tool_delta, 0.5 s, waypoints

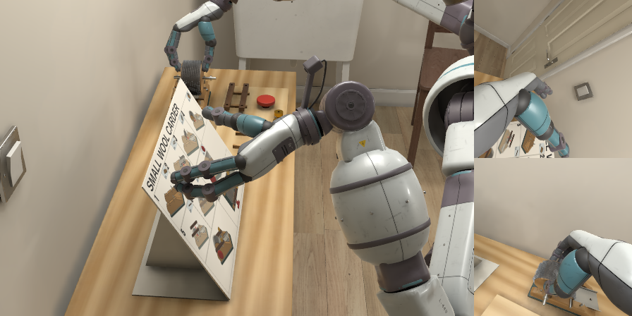R -119 740 1569, -2 93 -36, -100 0 6, 48, tips 22 24 153, 30 92 155, 5 93 155. L -65 570 900, -92 15 37, 30 -36 89, 119, tips 21 13 152, 30 -130 154, 6 -130 154. Base. Camera 923, 0 55 83, 100 0 0

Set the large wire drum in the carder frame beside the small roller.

R485517506499499500486t502523495i500484497m500491498 L500500499500500500500 B500500500
